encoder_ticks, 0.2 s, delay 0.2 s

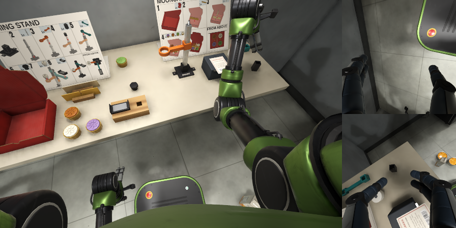R joints 13 45 100 -31 -93 157, 634 -490 1006, -10 -59 -80, -94 32 -12, 50, tips 0 -34 145, 12 32 147, -12 33 146. L joints 3 -43 129 0 -103 0, 213 227 563, 39 2 -92, -92 -5 -39, 126, tips 0 75 145, 12 -74 147, -12 -74 147. Torso joints 416. Camera 99 -12 1406, 50 -8 -86, -16 -99 0
2194,2560,3184,1692,986,3835,50,0,-34,145,12,32,147,-12,33,146,2079,1558,3516,2048,875,2049,126,0,75,145,12,-74,147,-12,-74,147,416

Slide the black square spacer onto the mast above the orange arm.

2247,2542,3000,1719,1130,3837,50,0,-34,146,12,32,147,-12,33,146,2079,1558,3516,2048,875,2049,126,0,75,145,12,-74,147,-12,-74,147,416
